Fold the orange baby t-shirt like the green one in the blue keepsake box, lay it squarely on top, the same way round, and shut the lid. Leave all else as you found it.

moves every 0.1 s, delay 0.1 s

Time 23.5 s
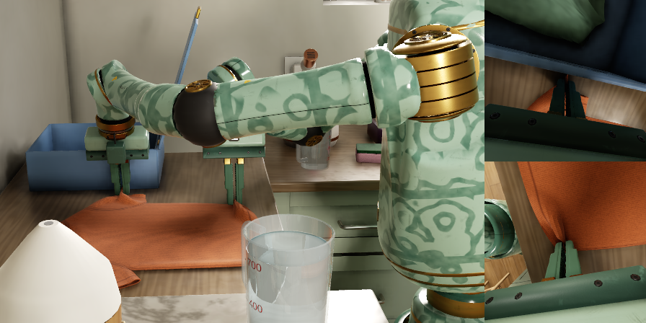C518 R498610542502596474400500493005e535589609 L443609556498598520600500507004e489553489

R498501500
hold
hold
hold
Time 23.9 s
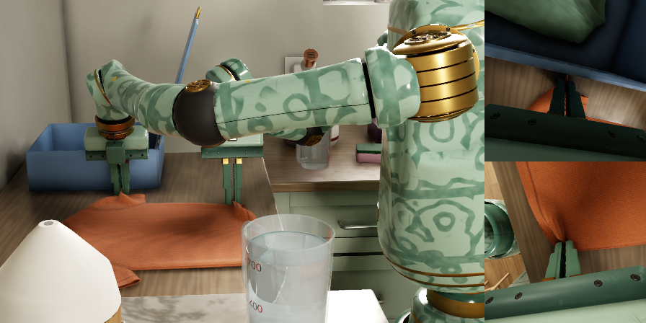C518 R497610542502596474400500493005e535589609 L443609556498598520600500507004e489553489

R500499500502500501500 L500497499501500500500
R500497500503500501500 L500492498502500500500
R500495499503500500500 L500488497
R501494499504500500500 L501485496502500500500
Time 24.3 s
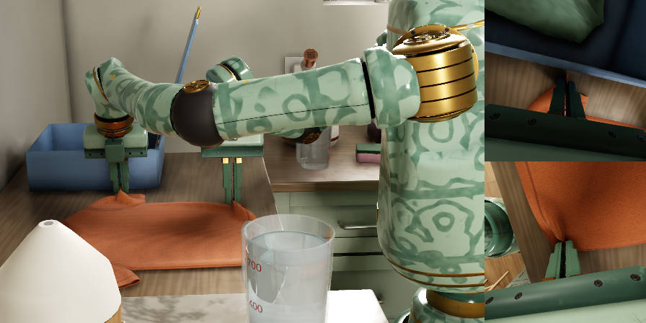C518 R497609542501597477400500493004e534588609 L443608556499598522600500507004e489553487

R501493498504500500500 L502484495503500500500
R501492497504500500500 L501484493503500500500
R501492496505500500500e487481500 L501484491503501500500
R501493496506500501500e486478500 L502483490503501500500
